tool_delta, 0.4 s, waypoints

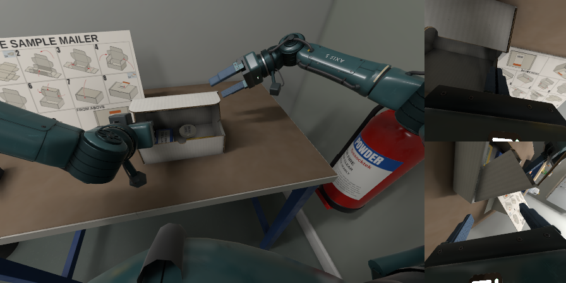R 24 257 484, -87 48 -5, -34 -68 -65, 102. L -190 292 347, -14 47 87, -99 0 -16, 3. Base. Head -11 45. Camera 1206, 0 70 71, 100 0 0

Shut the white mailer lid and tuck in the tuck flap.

R506491553481500496500 L501501501500501500503 B500500500
